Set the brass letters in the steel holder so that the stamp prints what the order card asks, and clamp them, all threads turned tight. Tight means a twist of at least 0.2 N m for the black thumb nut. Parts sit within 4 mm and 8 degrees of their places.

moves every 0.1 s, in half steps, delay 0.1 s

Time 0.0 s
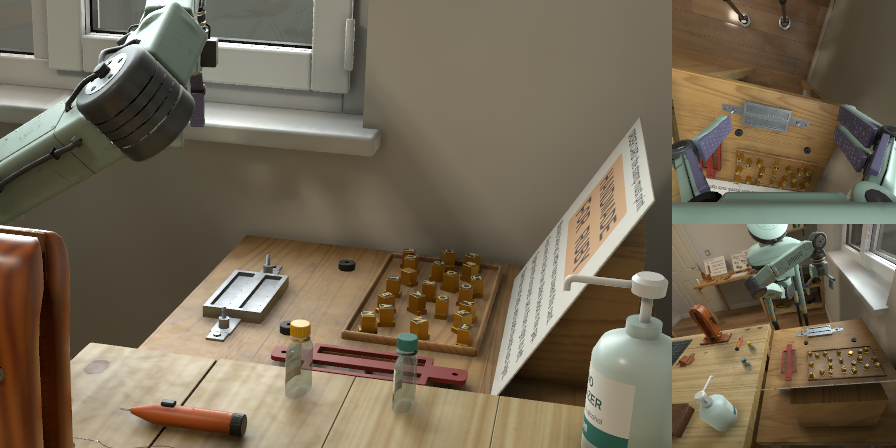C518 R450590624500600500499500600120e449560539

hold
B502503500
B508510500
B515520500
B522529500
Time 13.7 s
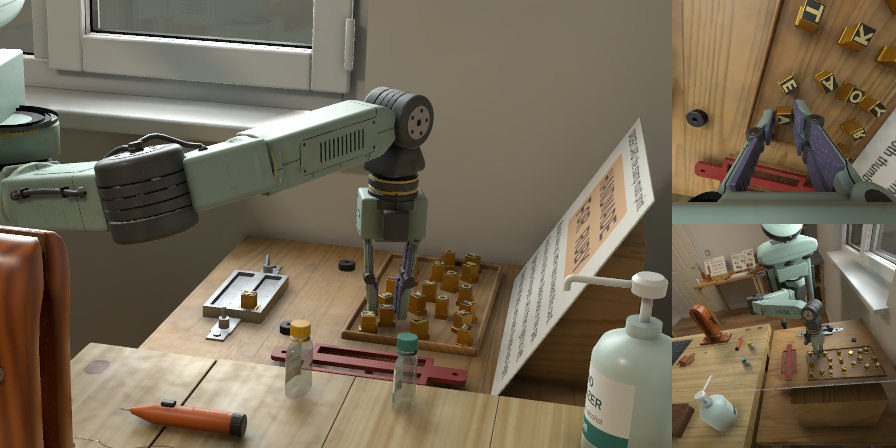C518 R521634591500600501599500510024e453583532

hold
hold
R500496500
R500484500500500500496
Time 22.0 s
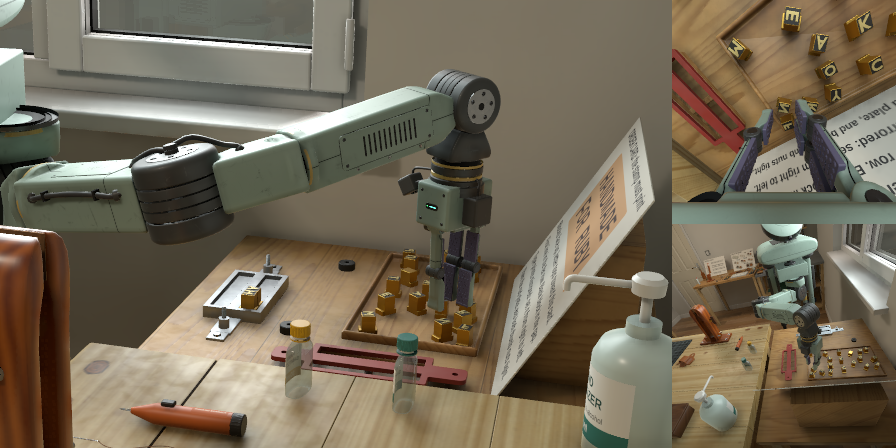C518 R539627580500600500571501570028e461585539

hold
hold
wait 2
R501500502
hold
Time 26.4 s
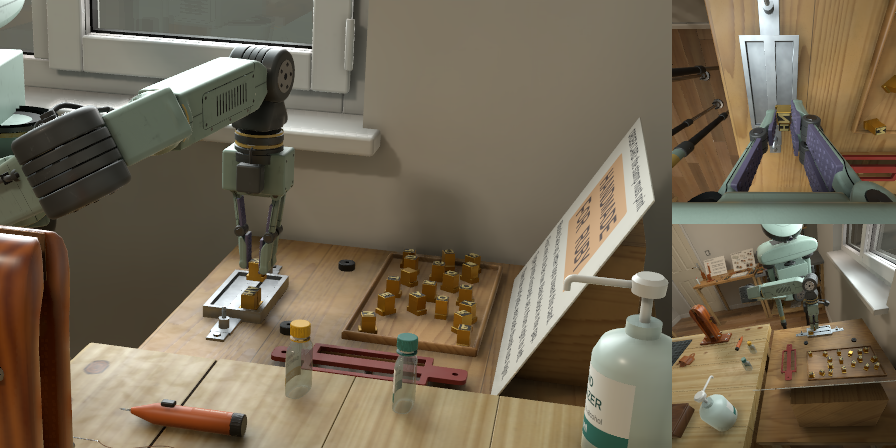C518 R477625603500600500598500478018e436573524

hold
hold
R500512500
R500522500
R500528500
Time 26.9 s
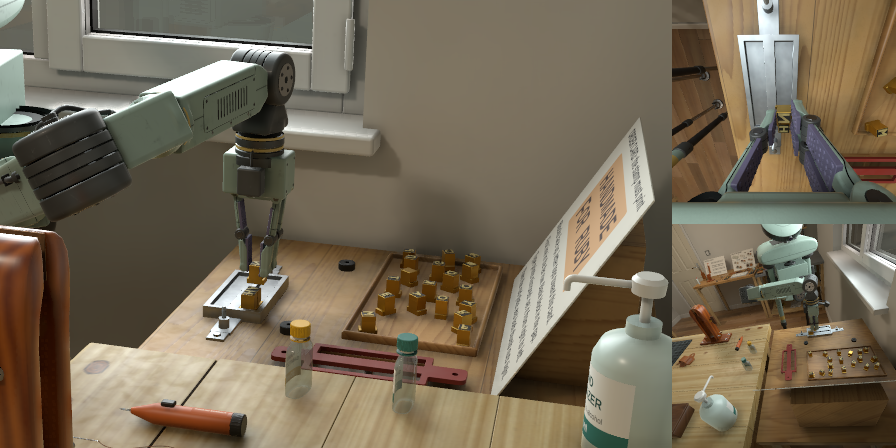C518 R477626603500600500598500478018e436573524

R500526500
R500524500
R500518500
R499512498
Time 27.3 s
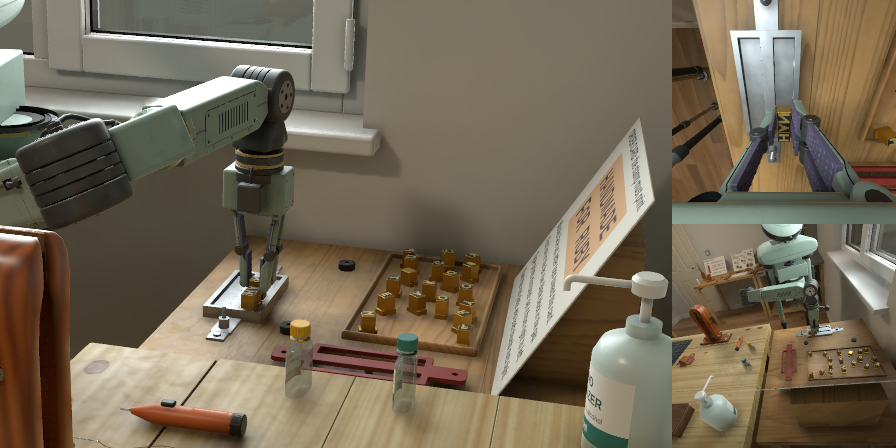C518 R477631603500600500598500478018e436576523

R500514496
R498514494
R500514496500500500500
hold
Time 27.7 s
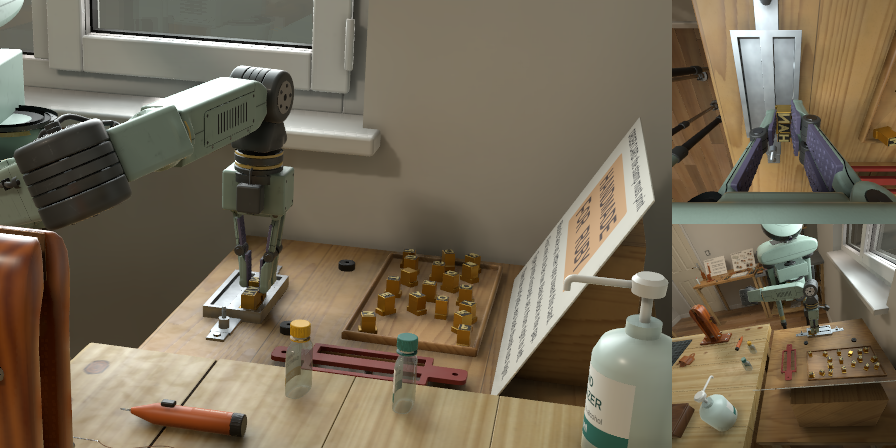C518 R477631603500600500598500478018e436576523

hold
R500506496
R500498496
R501498497500500500500
R504498500
hold
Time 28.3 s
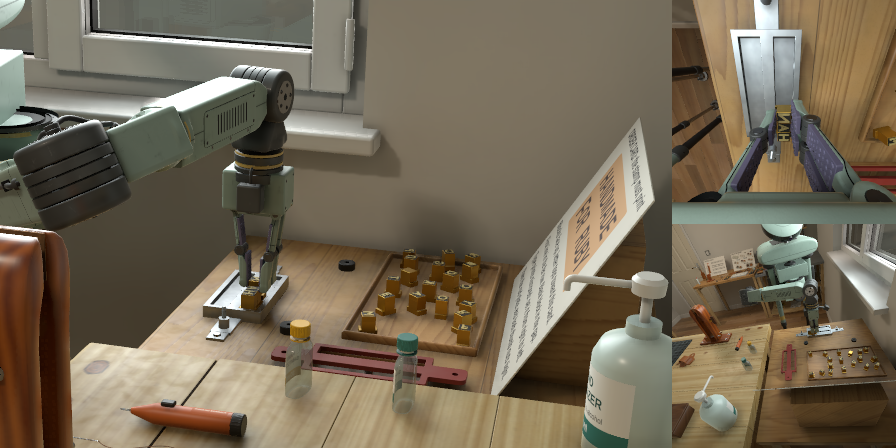C518 R477631603500600500598500479018e436576523

R503502501
R502506499
R502508499
R502514496
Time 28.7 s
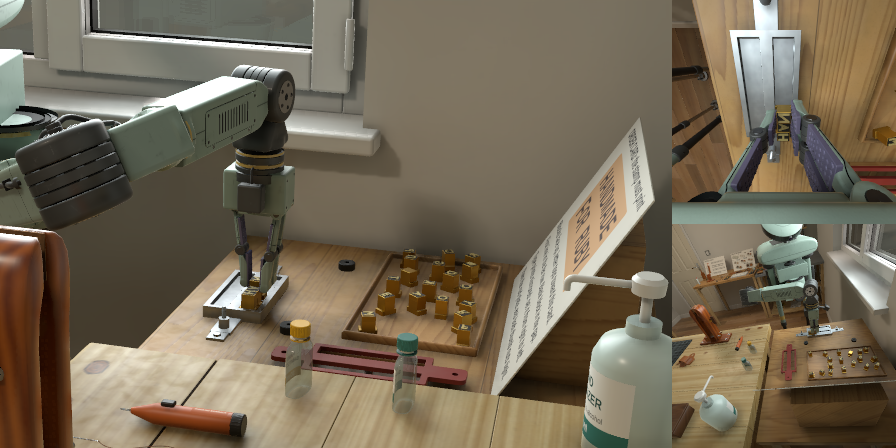C518 R478631603500600500598500478018e436576523

R501518494
hold
hold
R502508496
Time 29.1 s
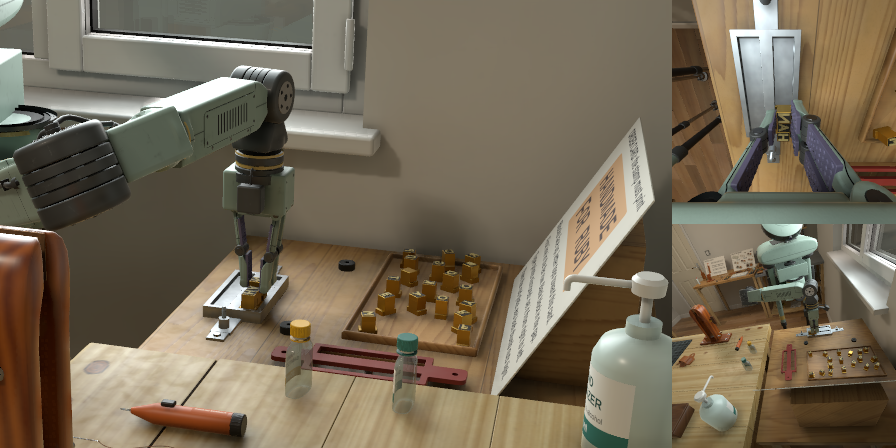C518 R478631603500600500598500478018e436576523

R501500497
R499496498
R498498501
R498500504
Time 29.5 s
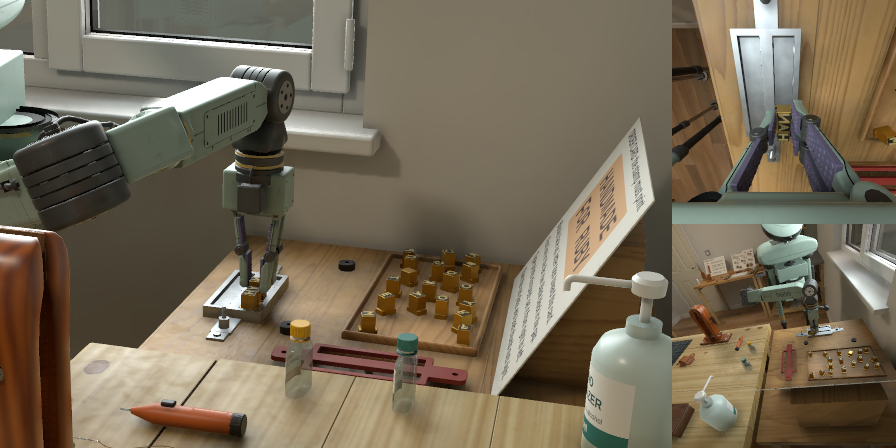C518 R477631603500600500598500478018e436576523

hold
R500504500
R500508500
R499514498
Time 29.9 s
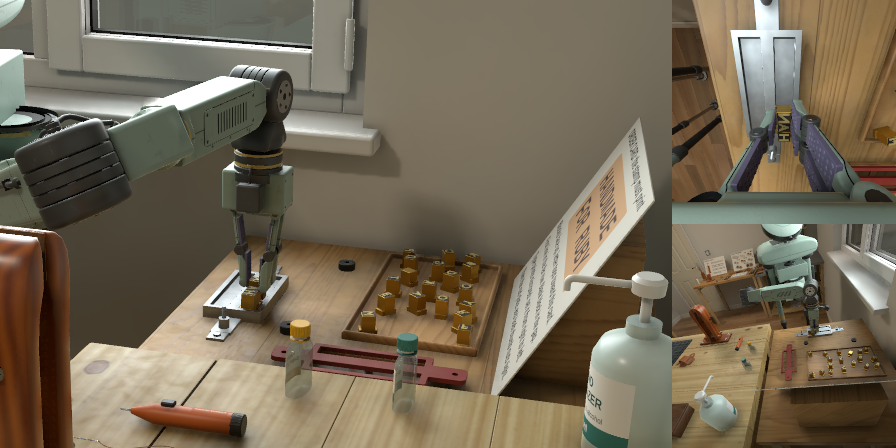C518 R477631603500600500598500479018e436576523

R500518496
hold
R500518496
hold
R498518497
R498516497
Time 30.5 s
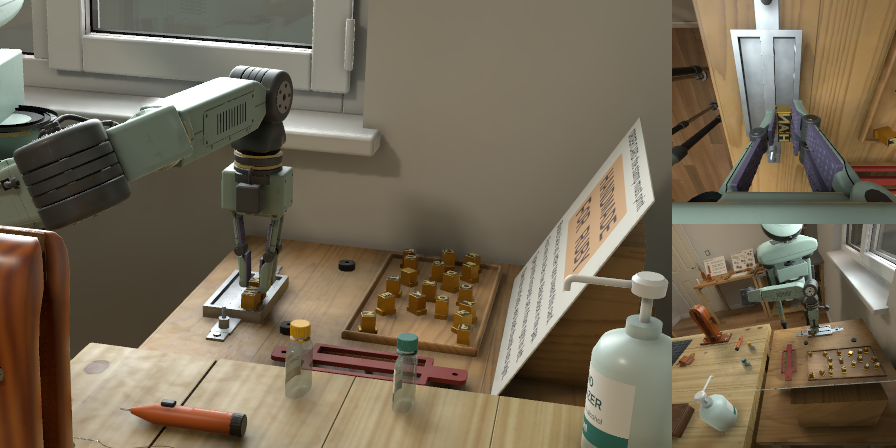C518 R477631603500600500598500479018e436576523

R498506497
R500498496
R506496498
R509496499
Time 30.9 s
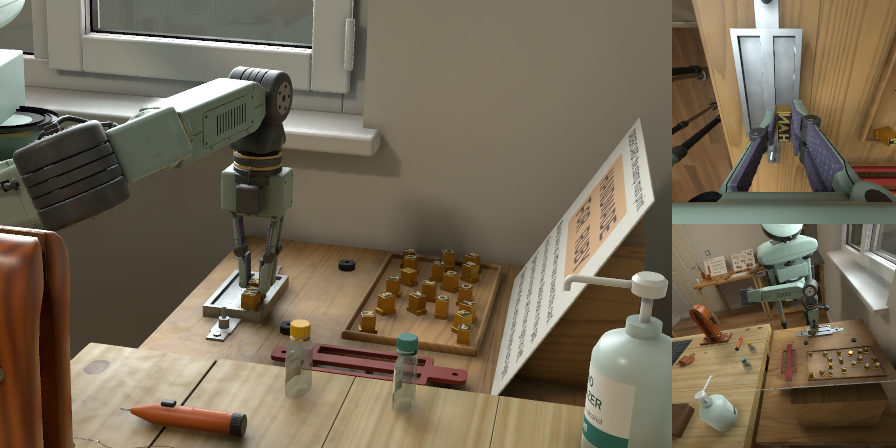C518 R477631603500600500598500479018e436576523

R510498501
R507500500
R507504500
R504508500
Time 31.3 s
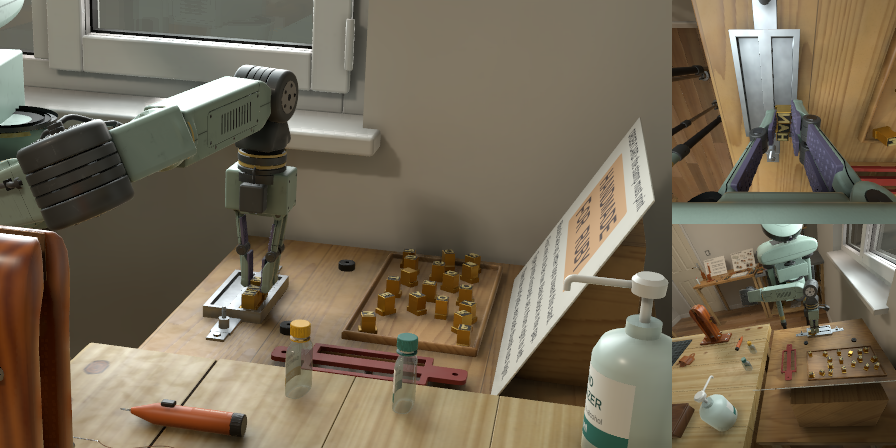C518 R478631603499600500598501478018e437576523

R503514498
R504518495
R503518493
R504518495
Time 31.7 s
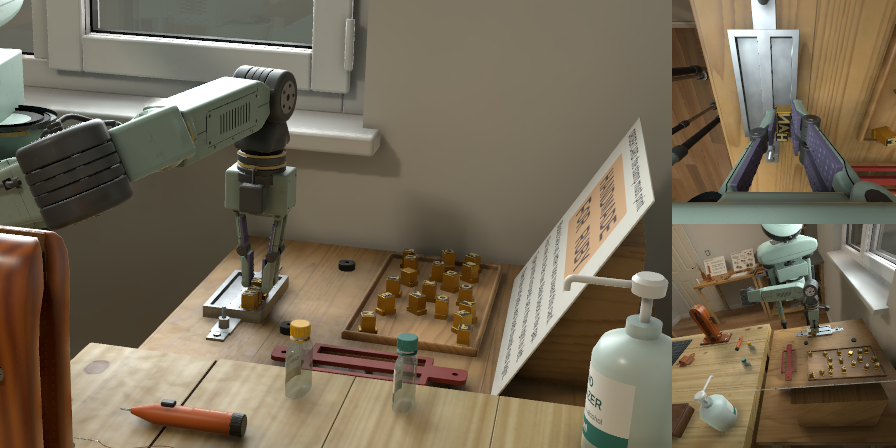C518 R478631603500600500598500478018e437576523

hold
hold
R502508499
R502498503
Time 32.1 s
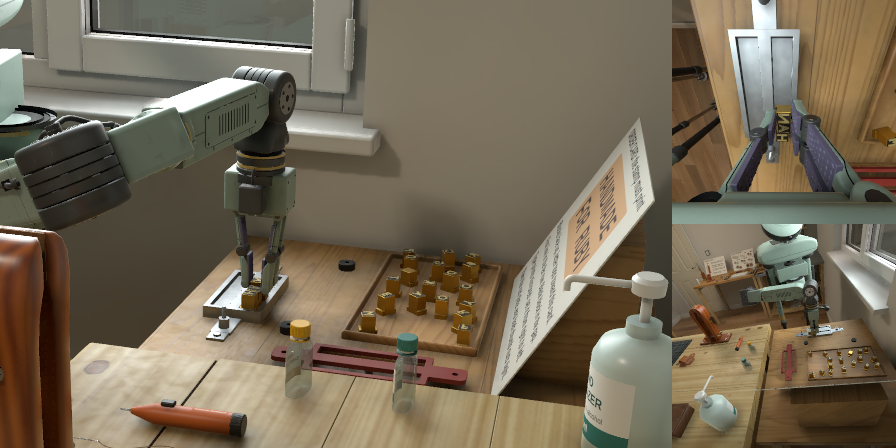C518 R478631603500600500598500479018e436576523

R503494512
R505490523
R505490530
R503494531
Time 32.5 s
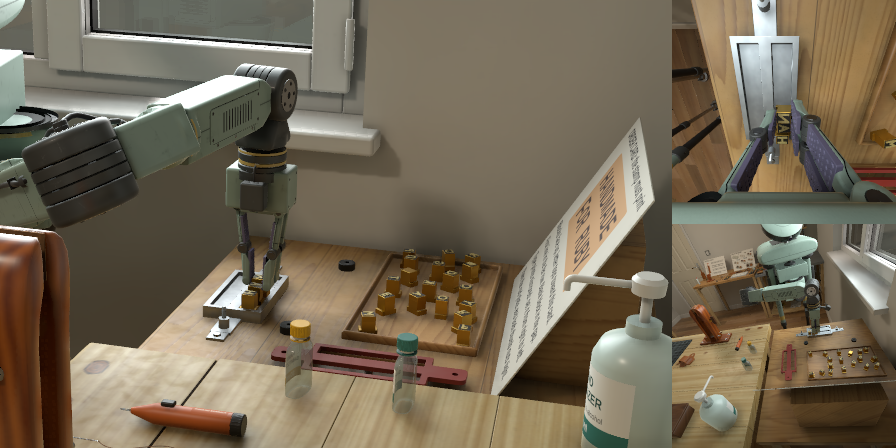C518 R478630605500600500598500478018e438575524

R501498523
R501498513
R502498506
hold
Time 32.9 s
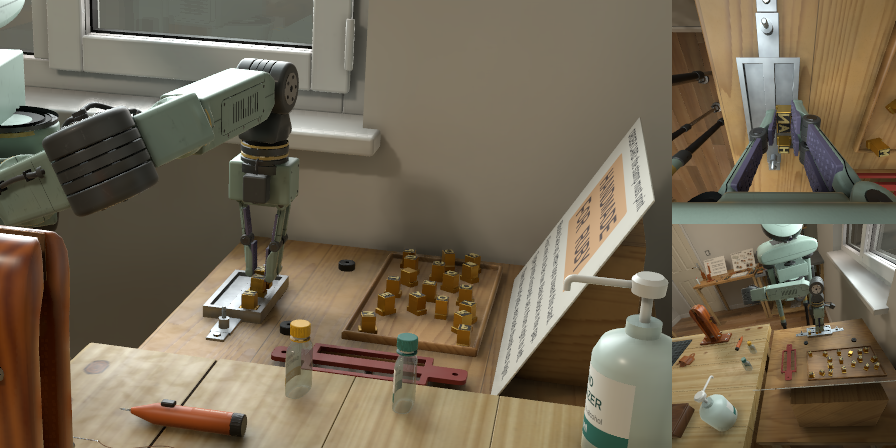C518 R479630610500600500598500478018e442573528

hold
hold
R497500488
R497500476
R497500469
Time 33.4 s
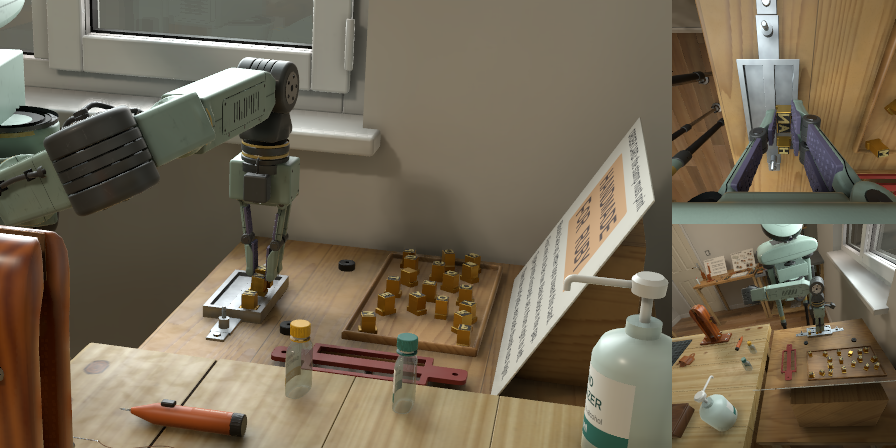C518 R479629610500600500598500479018e442573527

R498500471
R499502479
R499504487
R498506494
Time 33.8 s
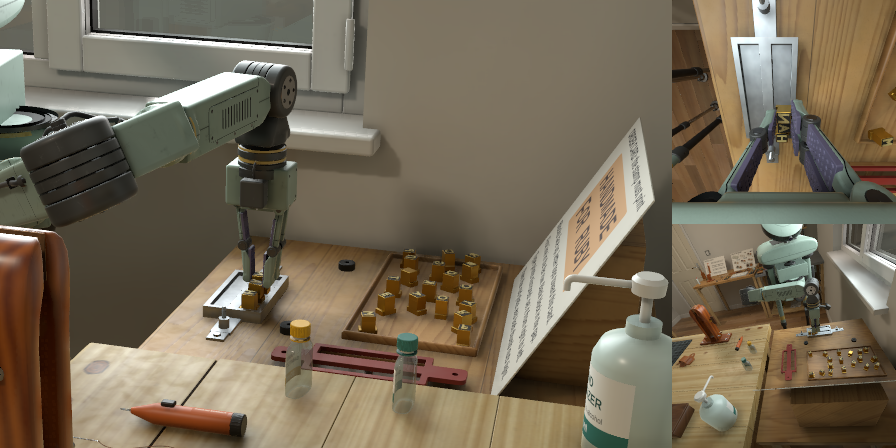C518 R478630604500600500598500479018e437575524

R501506497500500500506
R500504500
hold
R496500500
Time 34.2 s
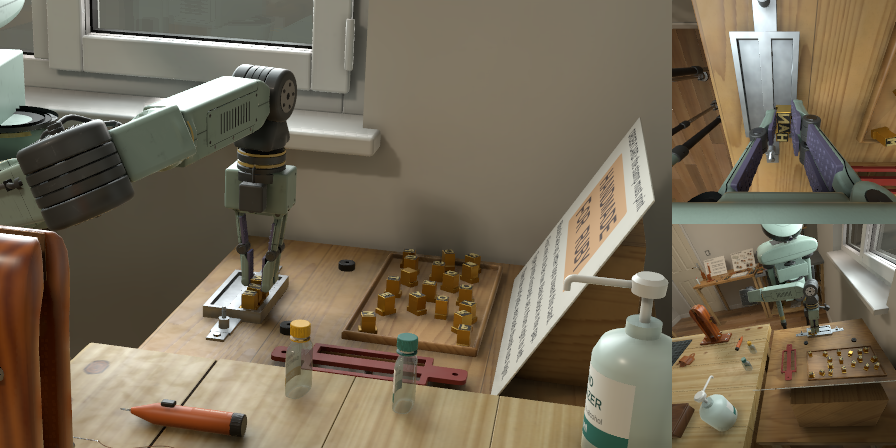C518 R478631603500600500598500479018e437576523

R494498502
R496498500
hold
hold
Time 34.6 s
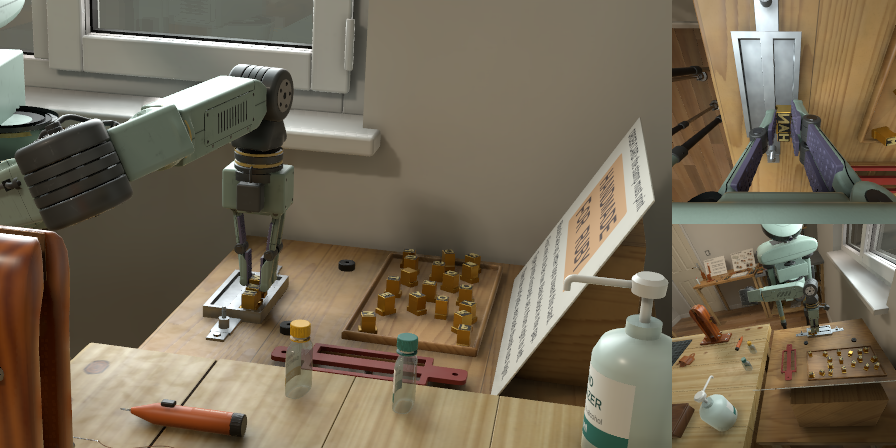C518 R477631603500600500598500479018e436576523

R500502500498500501492
R500504500498500501508
R499504498500500500500
R499504498
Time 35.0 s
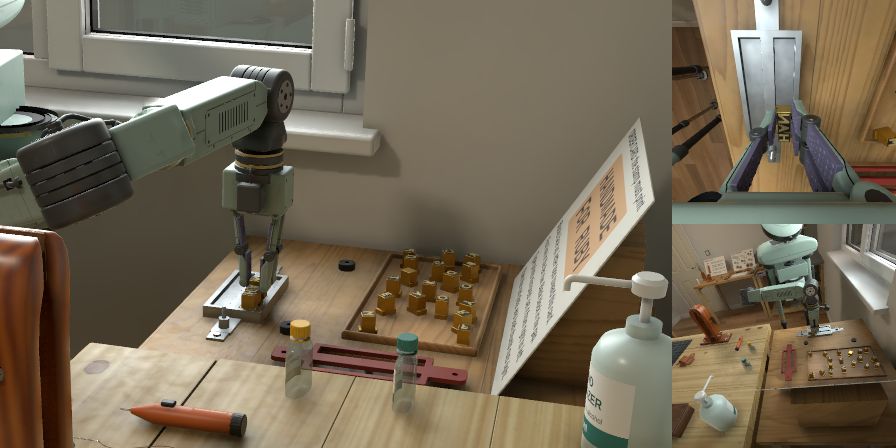C518 R477631603500600499598500479018e437576523

R499506498
R500508500
R500510500
R500508500
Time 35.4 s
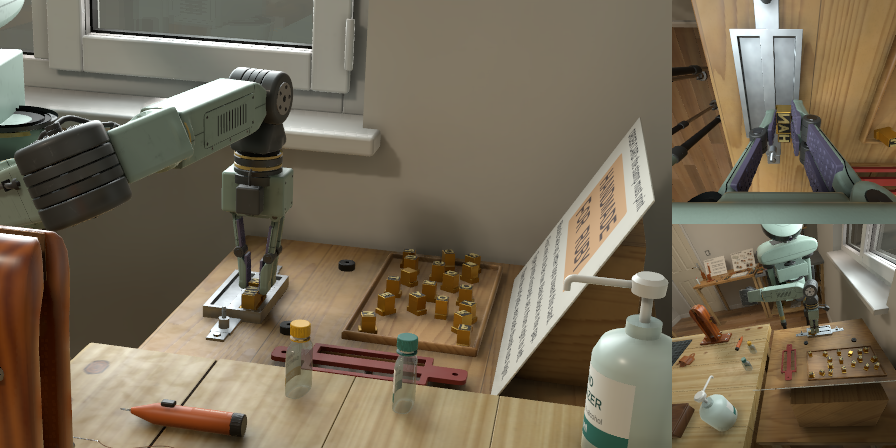C518 R477632603500600500598500479018e436576523

hold
R499506498
hold
hold
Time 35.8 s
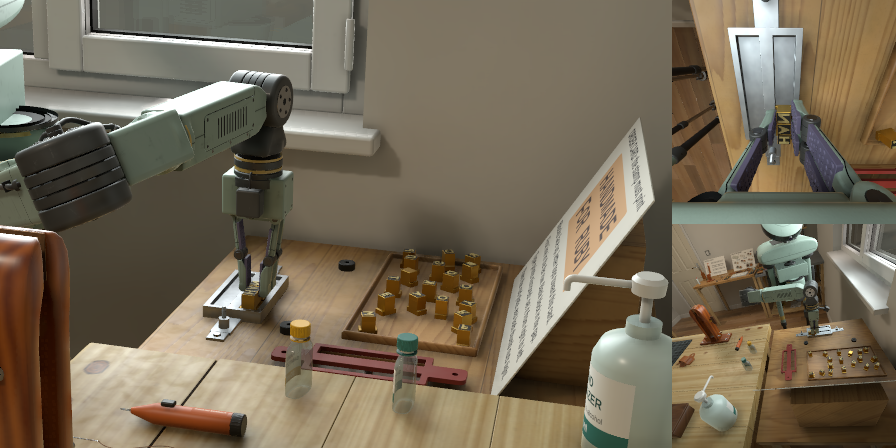C518 R477633603500600500598500479018e436576523

hold
R500506500500500500510
R500506500500500500506
R500502500
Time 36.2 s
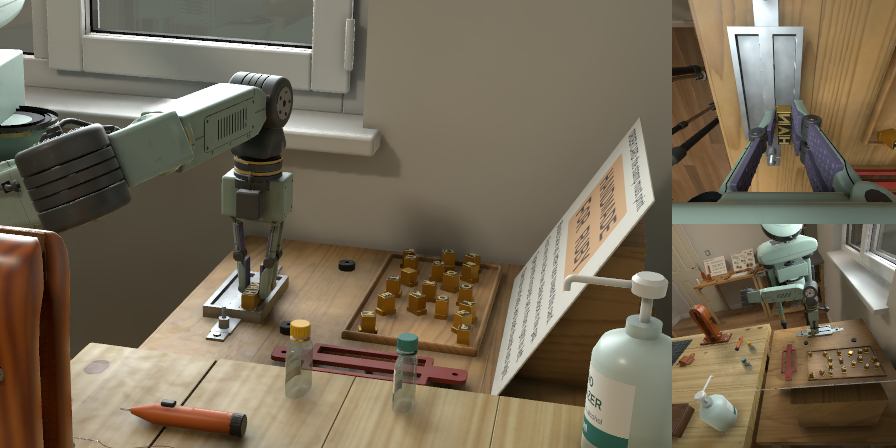C518 R477633603500600500598500479022e436577523

hold
R500494500
R500488500
R500480500
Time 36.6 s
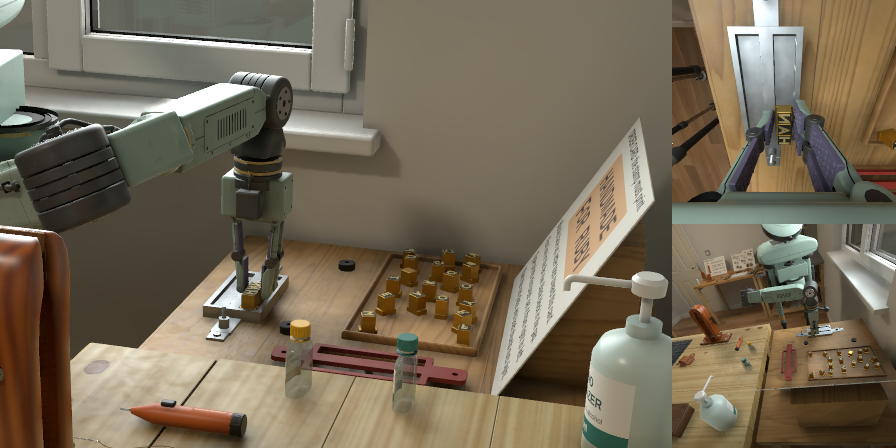C518 R477633603500600500598500479024e436577522

R500476500
R511474495500508500500
R535476487500524500500
R561480477500544500500
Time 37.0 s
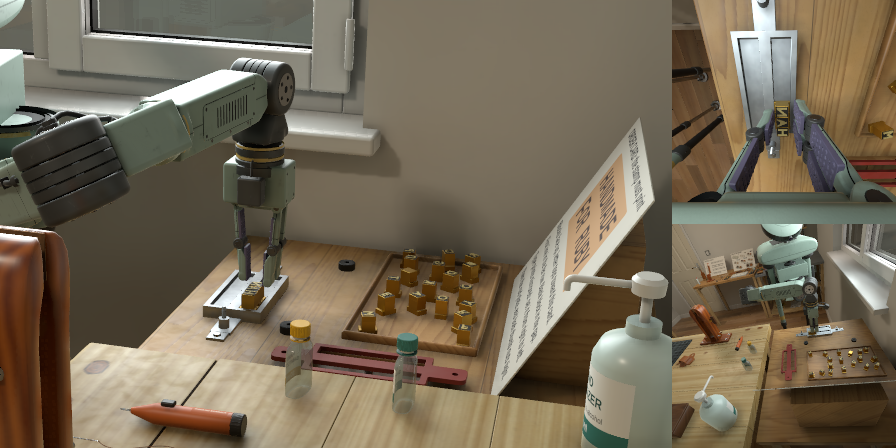C518 R479628602500600500597500475024e436575523

R587486466500562500500e518492513
R605492459500576500500e532510513
R610496456500580500500e535506518
R611498458500580500500
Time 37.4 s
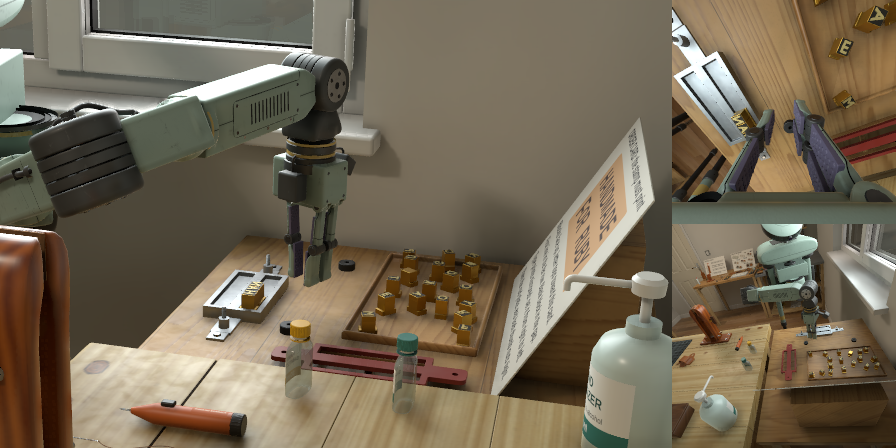C518 R497625595499600500576501435024e439573525

R611496458499580498500
R612498457499580498500
R613500454498582497500
R610502456498580497500
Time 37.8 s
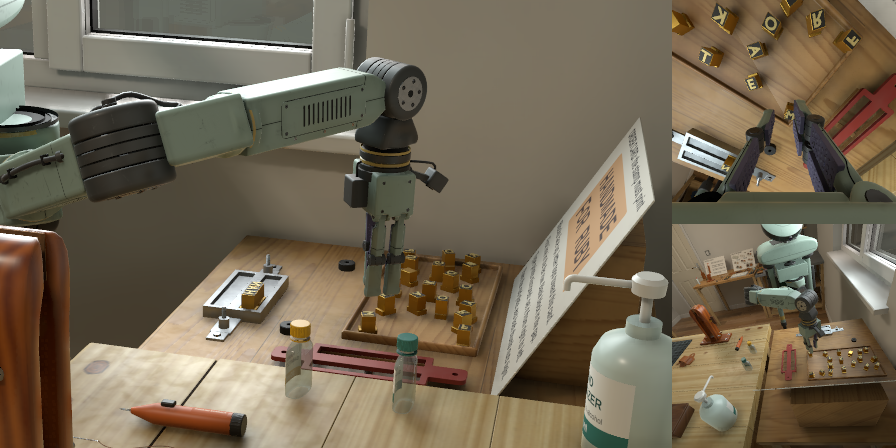C518 R520624586499600501529501404024e447571532

R610502456499580498500
R599506462499572498500
R578514469499556498500
R549516480498536497500
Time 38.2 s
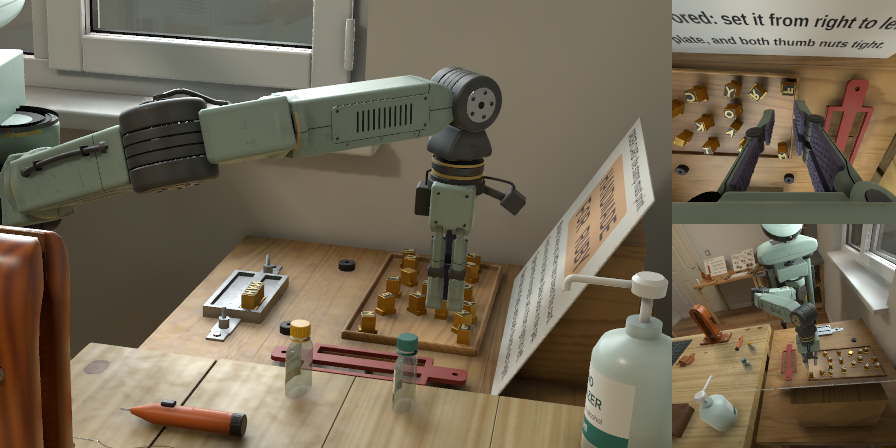C518 R541625578499600501476500403024e458572541

R522518490498518497500
R506512498499504498500
hold
R501502502
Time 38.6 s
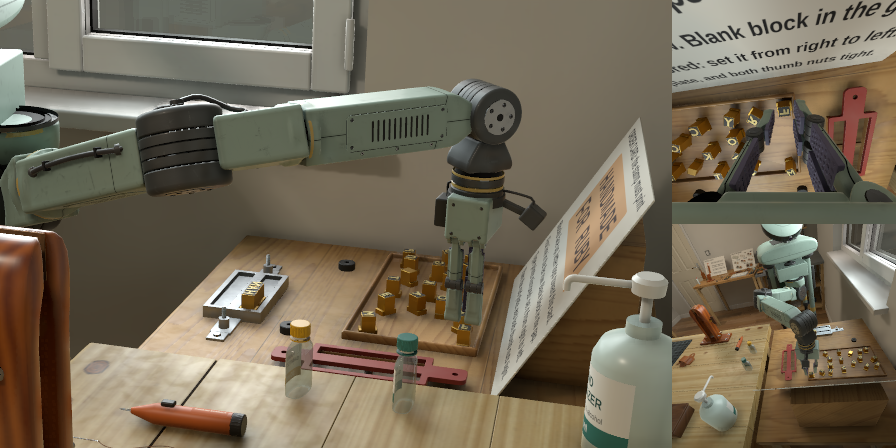C518 R545628576500600500465500406024e461574544

hold
hold
hold
R499504498500486500500
R498506497500476500500
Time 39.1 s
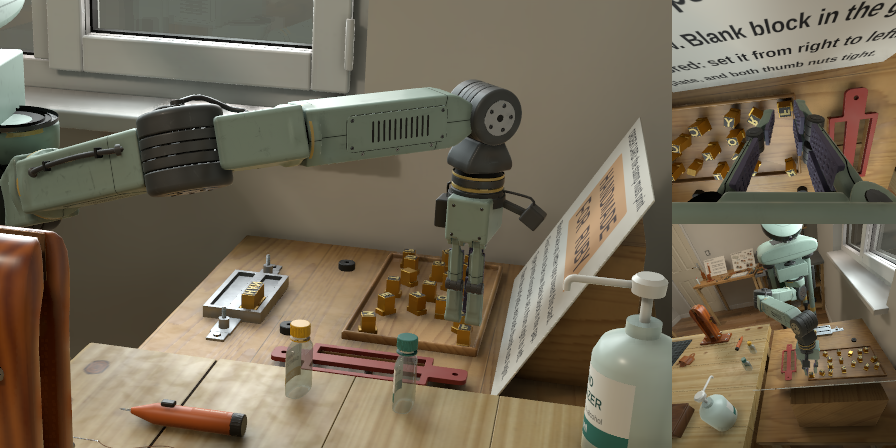C518 R545628576500600500465500406024e461574544

R501510497500480500500
R502514499
R500520500
R498524501
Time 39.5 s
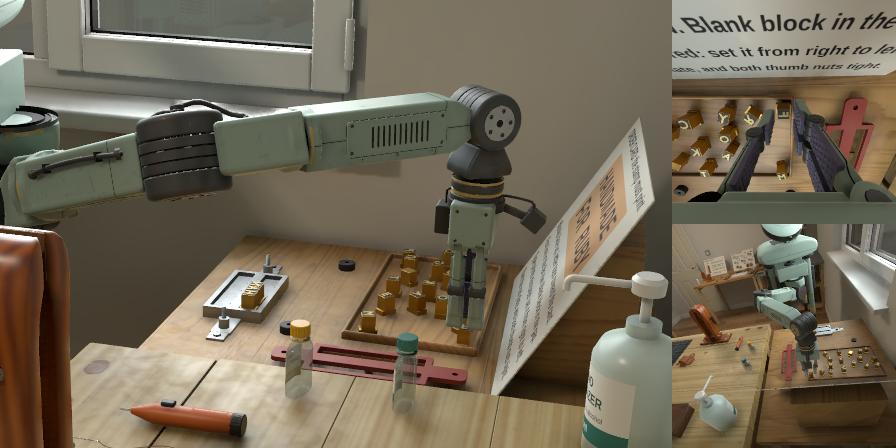C518 R545630576500600500477500403024e461575543

R498520501
R500512500
hold
R500500500500500500491
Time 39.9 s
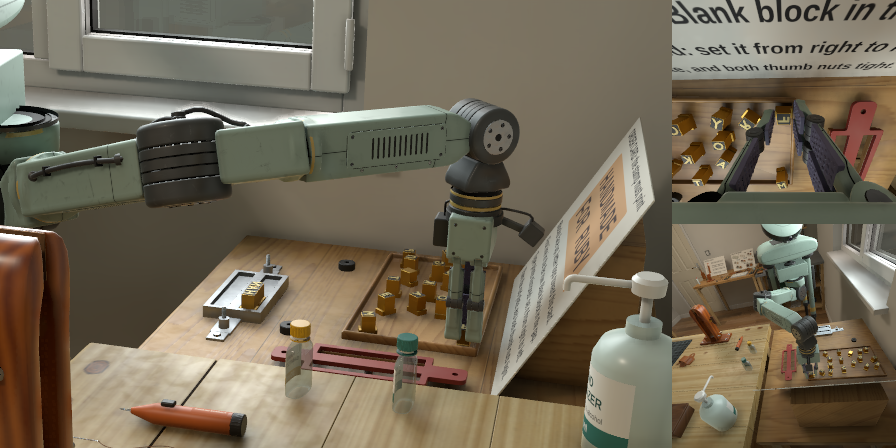C518 R545634576500600500477500403024e461577542

R500500500
hold
hold
R500498500
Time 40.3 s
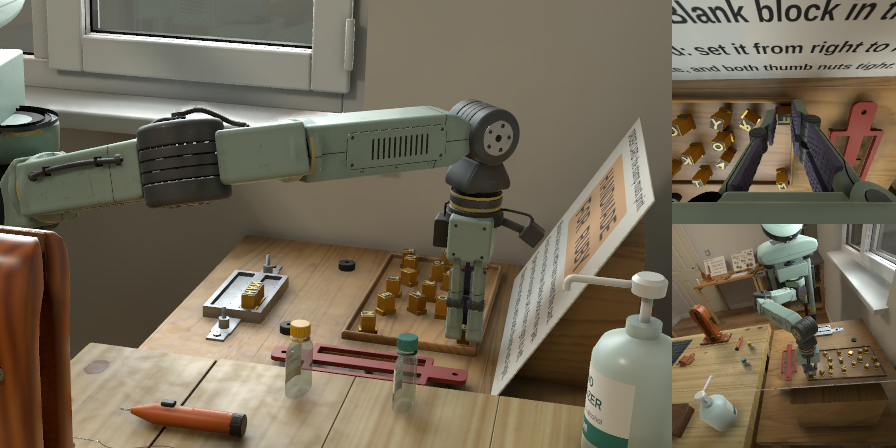C518 R545634576500600500477500403018e461577542

R500486500
R500468500500500500496
R500454500
R496448500500498500500
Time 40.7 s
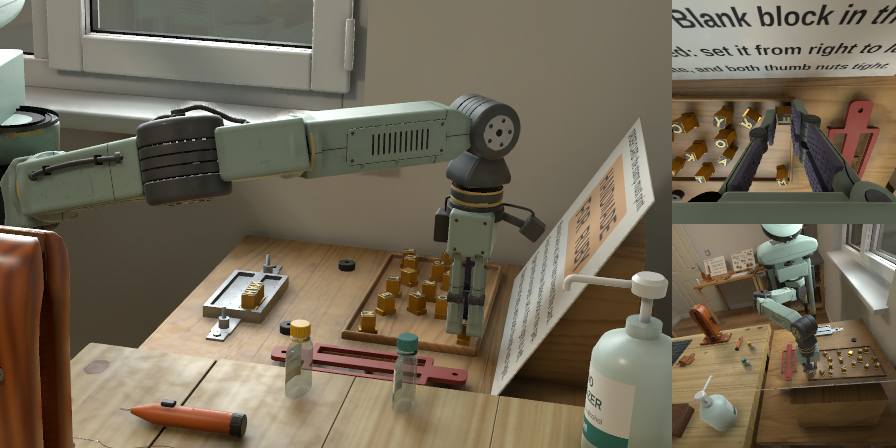C518 R545631576500600500477500403018e461576543

R475458506500486500500
R446472516500470500500
R412484526500450500500
R387488532500434500500
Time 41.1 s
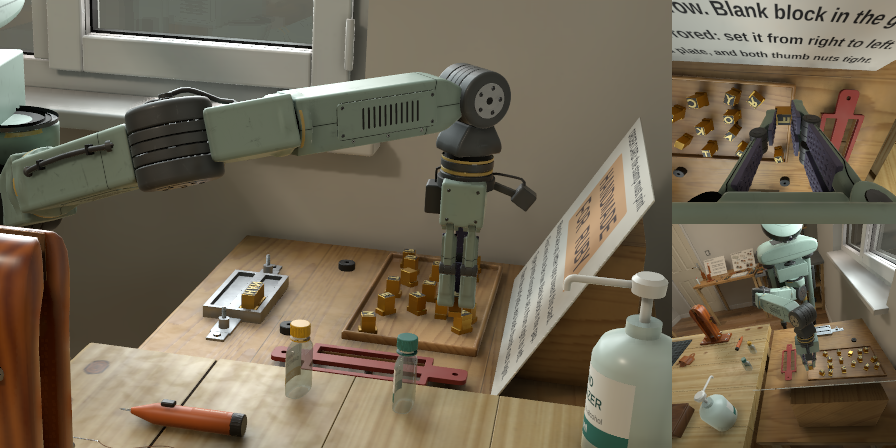C518 R540623577500600500487500401018e458571541

R372492534501426502500
R372494534500426504500
R371498535500426504500
R372498537499426503500
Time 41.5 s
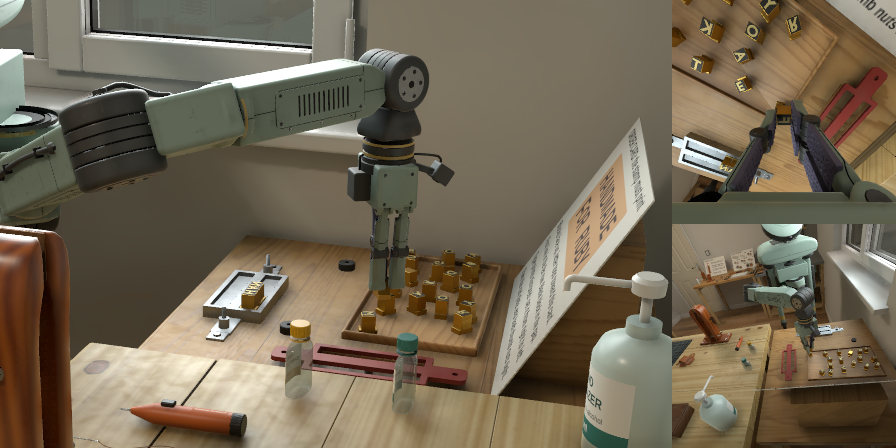C518 R515621584501600500535499406018e443569530

R369500536501426502500
R372500537502426503500
R371504535502424503500e462536467
R375506535499428503500e477538475
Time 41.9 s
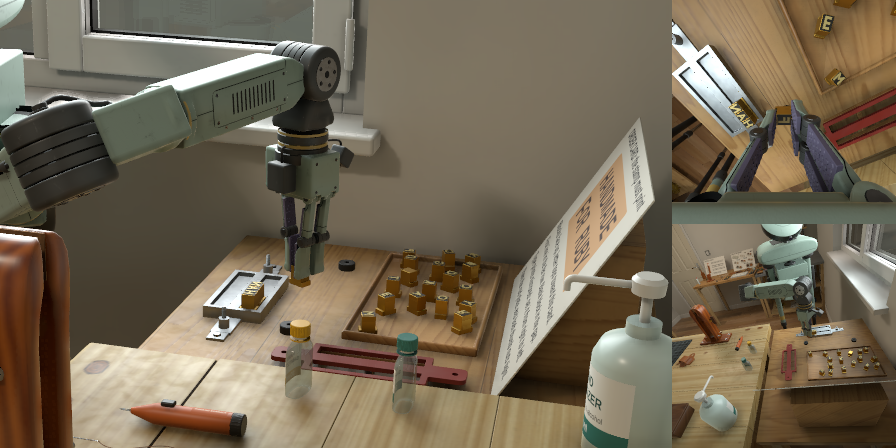C518 R489621592501600500577499437018e432572522

R399510527499442503500e486534483
R426516521499456503500e495526489
R458518513502474503500
R484514505
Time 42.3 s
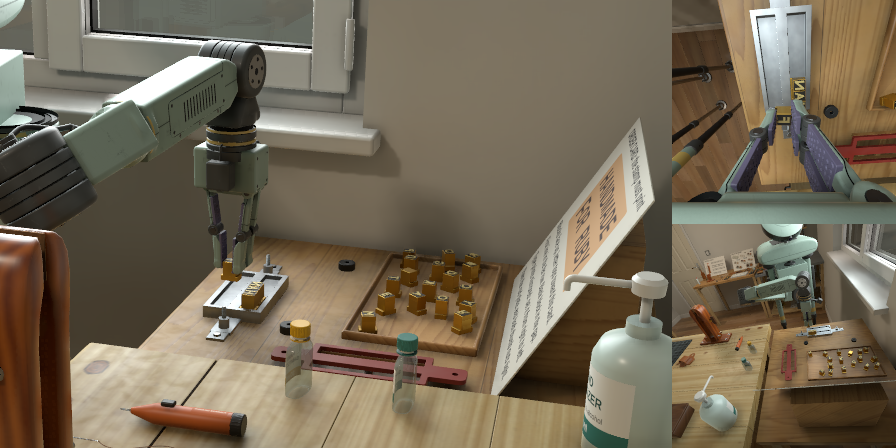C518 R468623597501600499597499474018e428578518

R498508501
hold
hold
hold
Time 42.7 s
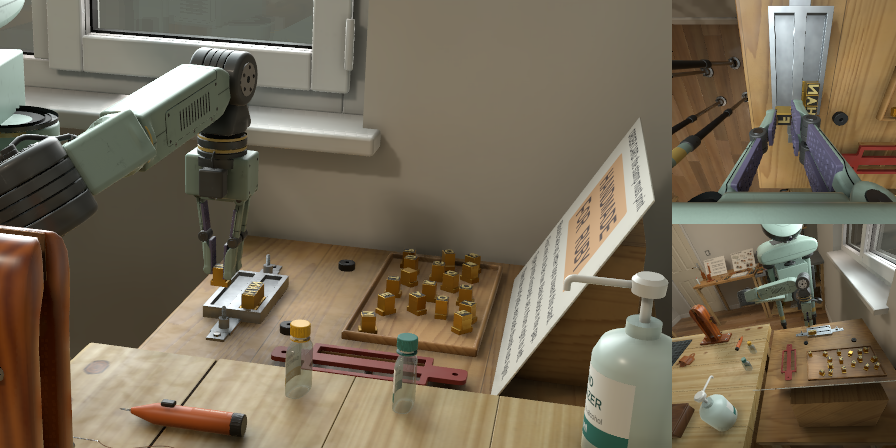C518 R466625598500600500598500479018e428580518

R500510500
R500522500
R500528500
R500526500
R500522500
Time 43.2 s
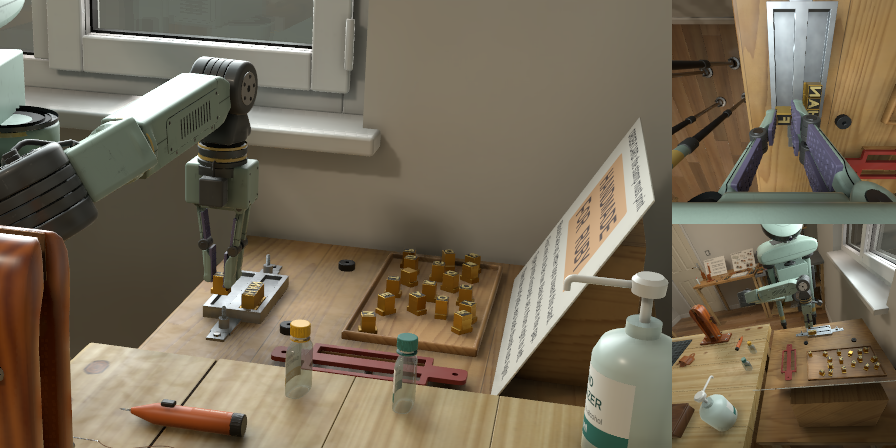C518 R466628598500600500598500478018e428582517

R502518499
R500514496
R498508494
hold
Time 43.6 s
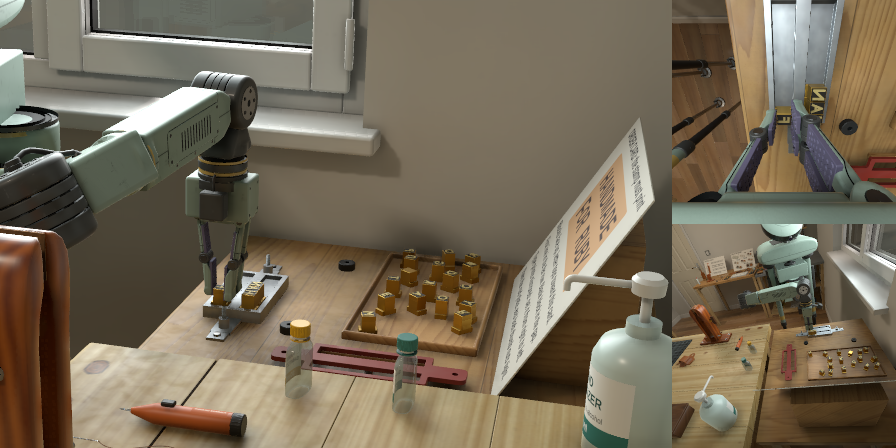C518 R466633598500600500598500478018e428584517

hold
R500500500498500501510
R500500500498500501506
hold
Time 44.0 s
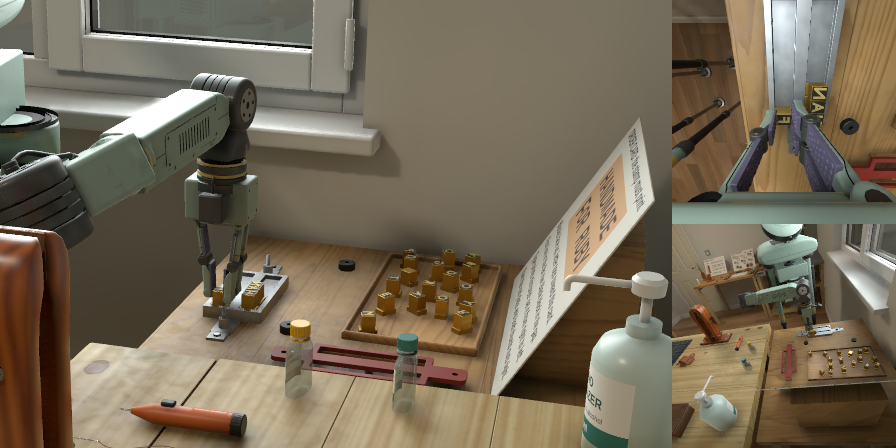C518 R466633597500600500598500478018e428584516

hold
hold
R500494500
R500486500
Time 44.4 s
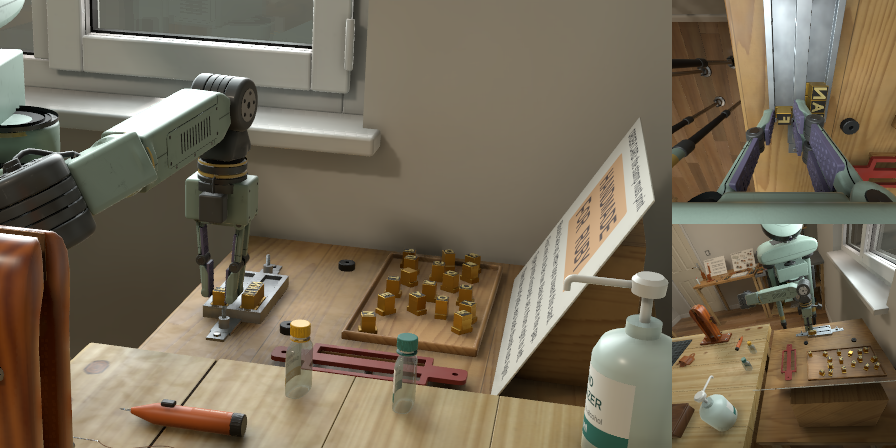C518 R466633597500600500598500478024e428584517

R500478500
R503476501500504500504
R515478505500520500500
R531482511500538500500
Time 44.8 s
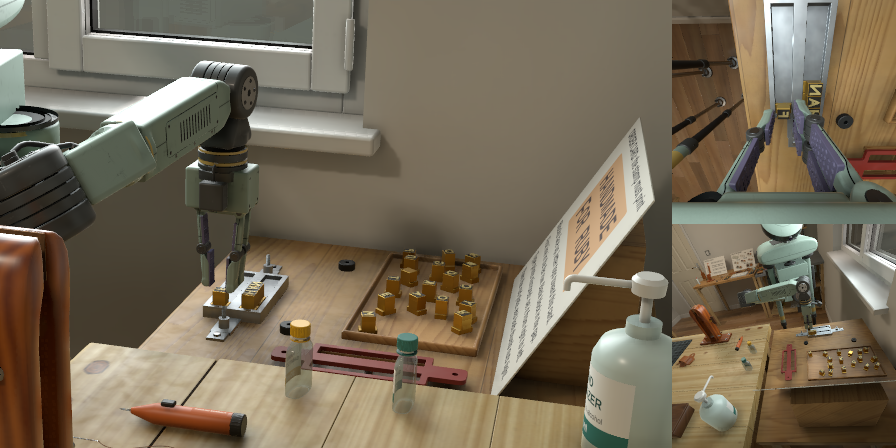C518 R466628597500600500597500476025e428582517

R552488519500562500500
R568490525500580500500
R577492527499590498500e550472534
R578494526501594497500e562500534
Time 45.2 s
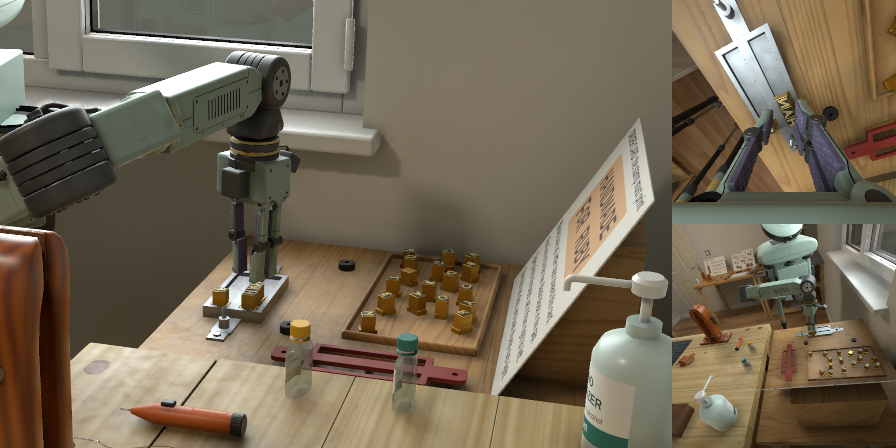C518 R478626602499600500576500435028e432572522

R578498526501594497500e561506532
R576496525500592500500e559504536
R577496527500592500500e555502538
R577498527499592498500e550496541
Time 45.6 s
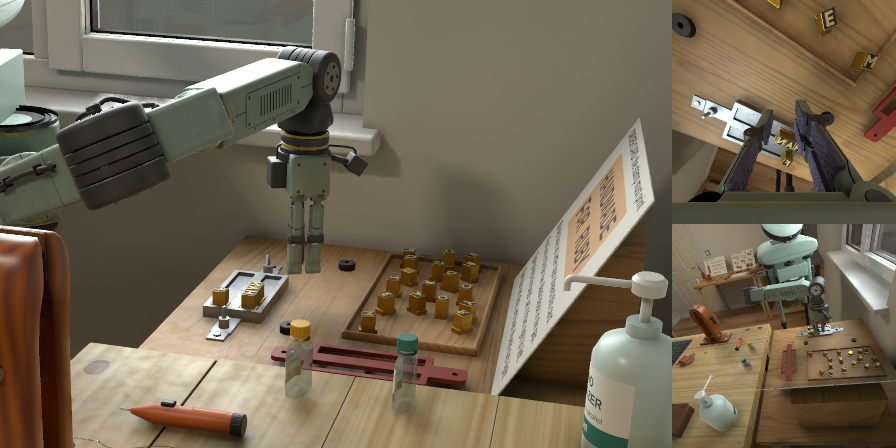C518 R494625607499600500519500402028e445572530

R576498525499592498500e550502541
R577498527499594498500e549500543
R577500527501592497500e542492547
R577500527501592497500e546506546
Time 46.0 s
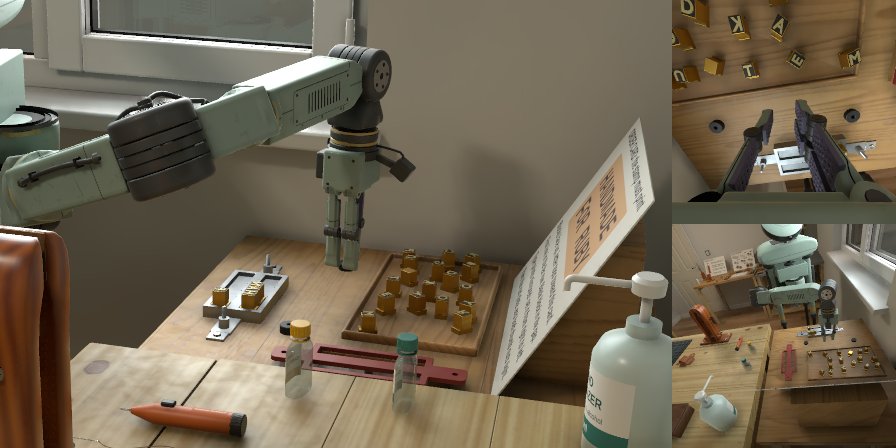C518 R510624612499600500454499411028e456572539

R576500525499592498500e545510547
R576504525499590498500e541500552
R577502527499592498500
R578500529501594497500
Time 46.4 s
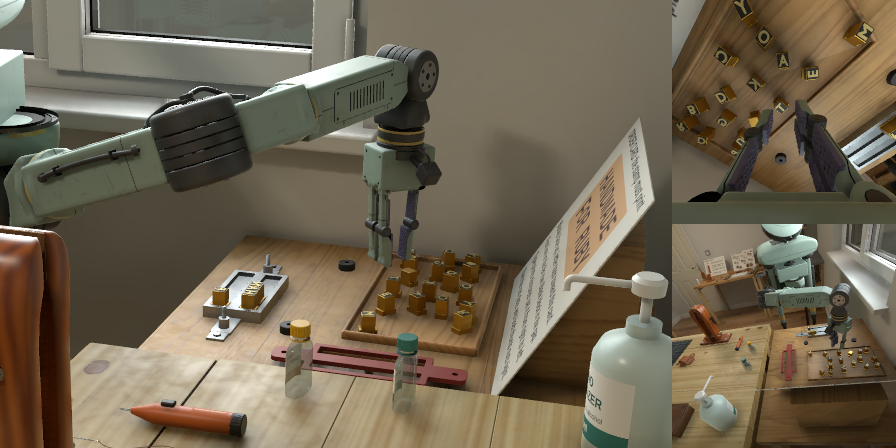C518 R526625618499600500409499458028e465573549

R577502527501592497500
R573506525499588498500
R561508521499572498500
R546512516499554498500
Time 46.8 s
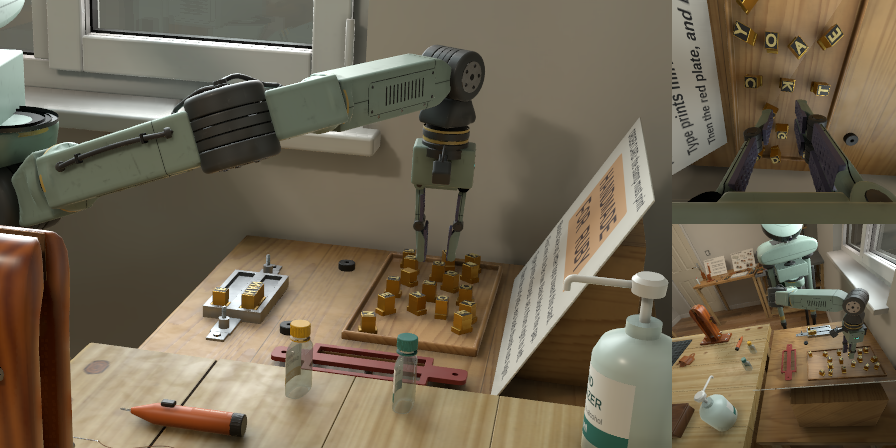C518 R541625623499600500402499520028e472571563

R523514507501530497500
R508514502
hold
R500504500
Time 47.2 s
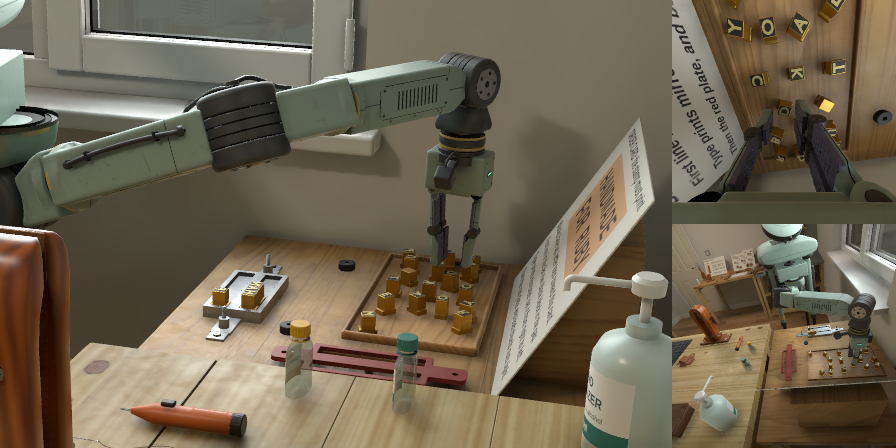C518 R545628625500600500408500538028e475572568

hold
hold
R500494500
R502490499500502500500
R502496499
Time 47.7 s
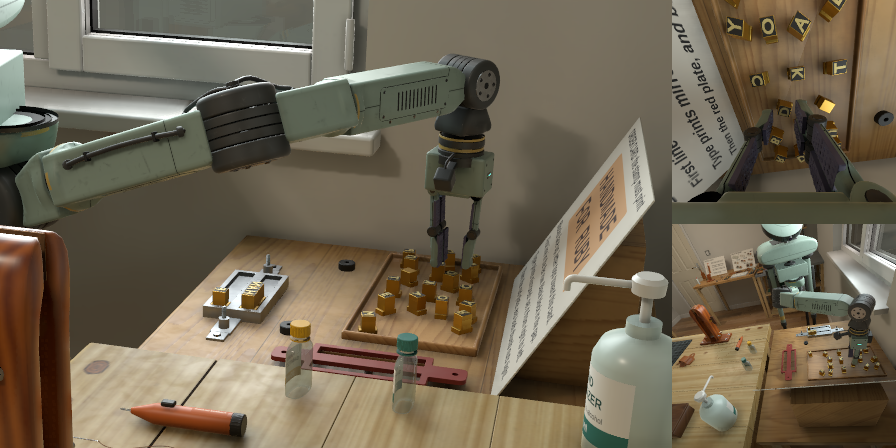C518 R545628625500600500407500538028e475573568

R500506500
R500510500
R500504500
hold
